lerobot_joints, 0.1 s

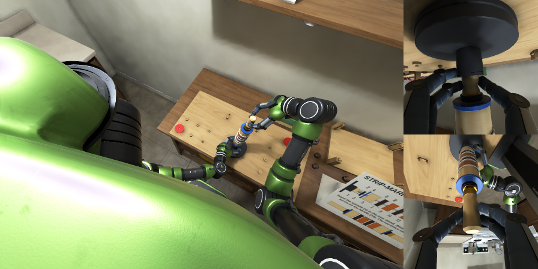R joints -11 13 123 35 -97 -166, 468 -5 368, -25 48 -84, -89 -46 1, 22, tips 0 -20 146, 12 19 147, -12 19 148. L joints -50 -15 86 -83 -63 -13, 461 3 82, 80 -37 -47, 50 85 17, 25, tips 0 19 145, 12 -28 146, -12 -17 145. Torso joints 759. Base. Camera 86 29 931, 35 20 -92, 50 -87 0
{"right_j1.pos": -11.5, "right_j2.pos": 13.3, "right_j3.pos": 123.4, "right_j4.pos": 35.1, "right_j5.pos": -97.2, "right_j6.pos": -166.3, "right_grip.pos": 18, "right_thumb_x.pos": 0.0, "right_thumb_y.pos": -20.2, "right_thumb_z.pos": 146.1, "right_index_x.pos": 11.5, "right_index_y.pos": 19.2, "right_index_z.pos": 147.3, "right_middle_x.pos": -11.5, "right_middle_y.pos": 19.0, "right_middle_z.pos": 147.5, "left_j1.pos": -49.8, "left_j2.pos": -14.6, "left_j3.pos": 86.2, "left_j4.pos": -83.1, "left_j5.pos": -62.6, "left_j6.pos": -12.7, "left_grip.pos": 20, "left_thumb_x.pos": 0.0, "left_thumb_y.pos": 19.2, "left_thumb_z.pos": 144.6, "left_index_x.pos": 11.5, "left_index_y.pos": -28.1, "left_index_z.pos": 145.8, "left_middle_x.pos": -11.5, "left_middle_y.pos": -17.2, "left_middle_z.pos": 145.4, "t1.pos": 759.1, "forward.pos": 0.0, "left.pos": 0.0, "turn_left.pos": 0.0}

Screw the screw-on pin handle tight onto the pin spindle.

{"right_j1.pos": -18.7, "right_j2.pos": 4.8, "right_j3.pos": 135.1, "right_j4.pos": 6.8, "right_j5.pos": -90.6, "right_j6.pos": -140.7, "right_grip.pos": 6, "right_thumb_x.pos": 0.0, "right_thumb_y.pos": -15.3, "right_thumb_z.pos": 143.4, "right_index_x.pos": 11.5, "right_index_y.pos": 16.2, "right_index_z.pos": 145.2, "right_middle_x.pos": -11.5, "right_middle_y.pos": 15.5, "right_middle_z.pos": 145.0, "left_j1.pos": -49.7, "left_j2.pos": -14.5, "left_j3.pos": 86.1, "left_j4.pos": -83.3, "left_j5.pos": -62.6, "left_j6.pos": -12.5, "left_grip.pos": 8, "left_thumb_x.pos": 0.0, "left_thumb_y.pos": -5.3, "left_thumb_z.pos": 134.1, "left_index_x.pos": 11.5, "left_index_y.pos": -5.9, "left_index_z.pos": 139.2, "left_middle_x.pos": -11.5, "left_middle_y.pos": 8.4, "left_middle_z.pos": 132.9, "t1.pos": 759.1, "forward.pos": 0.0, "left.pos": 0.2, "turn_left.pos": 0.0}
